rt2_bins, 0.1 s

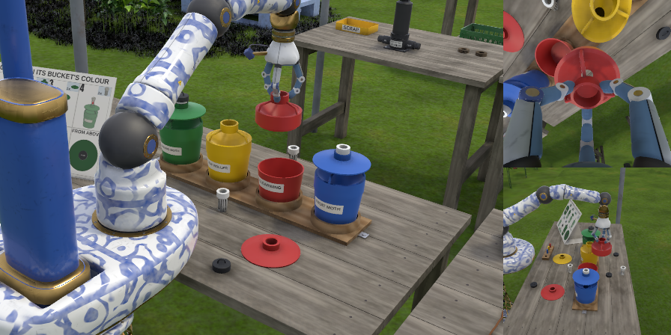R 665 48 281, 0 -1 -100, 95 32 0, 41, tips 0 -29 145, 25 15 145, -25 14 145. Base. Camera -740 -839 875, 74 51 -44, 58 -81 4

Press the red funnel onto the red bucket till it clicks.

0 128 124 117 128 127 124 208 128 128 128 128 128 128 128 128 128 128 128 128
